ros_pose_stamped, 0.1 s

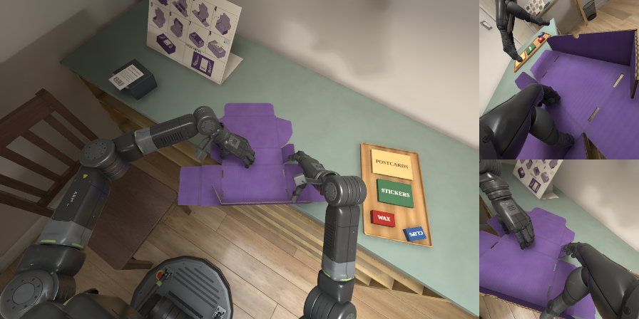R 632 -101 913, -19 21 -96, 87 49 -7, 96, tips 15 -25 116, 21 117 118, 4 118 119, -12 118 115, -29 115 94. L 620 100 817, 1 -1 -100, -25 97 -1, 78, tips 15 0 125, 21 -93 126, 4 -92 125, -12 -94 121, -27 -95 107. Base. Camera 319 -62 1602, 37 18 -91, 54 -84 5
right_pose: {position: {x: 0.6325, y: -0.1010, z: 0.9132}, orientation: {x: -0.504, y: -0.851, z: -0.042, w: 0.140}}
right_gripper: {position: 0.0960}
right_thumb: {thumb_x: 0.0149, thumb_y: -0.0250, thumb_z: 0.1159}
right_index: {index_x: 0.0207, index_y: 0.1171, index_z: 0.1179}
right_middle: {middle_x: 0.0043, middle_y: 0.1177, middle_z: 0.1186}
right_ring: {ring_x: -0.0123, ring_y: 0.1177, ring_z: 0.1155}
right_little: {little_x: -0.0286, little_y: 0.1148, little_z: 0.0938}
left_pose: {position: {x: 0.6196, y: 0.1003, z: 0.8169}, orientation: {x: -0.126, y: 0.992, z: -0.005, w: 0.002}}
left_gripper: {position: 0.0778}
left_thumb: {thumb_x: 0.0149, thumb_y: 0.0001, thumb_z: 0.1247}
left_index: {index_x: 0.0210, index_y: -0.0931, index_z: 0.1256}
left_middle: {middle_x: 0.0044, middle_y: -0.0923, middle_z: 0.1253}
left_ring: {ring_x: -0.0124, ring_y: -0.0939, ring_z: 0.1214}
left_little: {little_x: -0.0272, little_y: -0.0952, little_z: 0.1069}
base: {forward: 0.0000, left: 0.0000, turn_left: 0.000}

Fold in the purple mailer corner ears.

right_pose: {position: {x: 0.6159, y: -0.1010, z: 0.9147}, orientation: {x: -0.496, y: -0.860, z: -0.048, w: 0.108}}
right_thumb: {thumb_x: 0.0149, thumb_y: -0.0200, thumb_z: 0.1179}
right_index: {index_x: 0.0207, index_y: 0.1031, index_z: 0.1249}
right_middle: {middle_x: 0.0043, middle_y: 0.1057, middle_z: 0.1247}
right_ring: {ring_x: -0.0123, ring_y: 0.1047, ring_z: 0.1215}
right_little: {little_x: -0.0286, little_y: 0.1058, little_z: 0.1008}
left_pose: {position: {x: 0.6188, y: 0.1025, z: 0.8033}, orientation: {x: -0.129, y: 0.992, z: 0.005, w: -0.004}}
left_gripper: {position: 0.0772}
left_thumb: {thumb_x: 0.0159, thumb_y: -0.0032, thumb_z: 0.1249}
left_index: {index_x: 0.0213, index_y: -0.0924, index_z: 0.1256}
left_middle: {middle_x: 0.0024, middle_y: -0.0983, middle_z: 0.1270}
left_ring: {ring_x: -0.0124, ring_y: -0.0938, ring_z: 0.1214}
left_little: {little_x: -0.0273, little_y: -0.0951, little_z: 0.1071}
base: {forward: -0.0001, left: 0.0000, turn_left: 0.000}
